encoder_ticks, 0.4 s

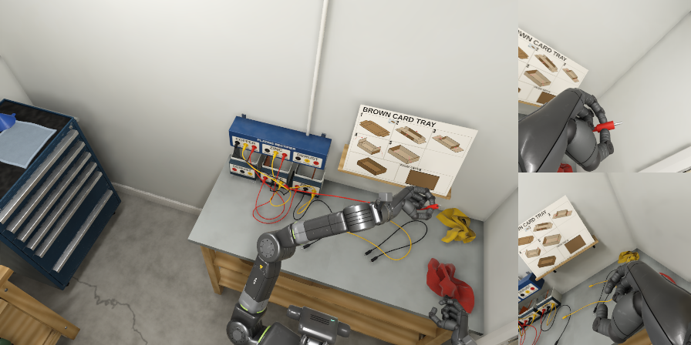R joints 147 89 -96 123 -77 55 -93, 425 -262 370, 31 85 -42, 94 -35 -1, 9, tips 17 29 106, 18 64 108, 6 43 74, -10 40 66, -22 39 59. L joints 147 6 -73 50 89 -58 109, 517 -111 696, 26 -95 -17, -96 -27 0, 0, tips 16 -35 106, 20 -56 108, 7 -45 63, -10 -43 55, -22 -42 51. Torso joints 195. Base. Camera -195 -20 1602, 49 34 -81, 56 -83 -1
3721,3062,950,3453,1169,2672,995,9,17,29,106,18,64,108,6,43,74,-10,40,66,-22,39,59,3725,2115,1220,2620,3063,1393,3288,0,16,-35,106,20,-56,108,7,-45,63,-10,-43,55,-22,-42,51,195,0,0,2048

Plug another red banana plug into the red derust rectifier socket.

3723,3062,952,3452,1170,2674,995,9,17,29,106,18,65,108,6,44,74,-10,40,66,-22,39,59,3786,1988,1205,2384,3135,1391,3192,0,20,-51,97,21,-41,98,7,-45,63,-10,-43,56,-22,-42,51,195,0,0,2048
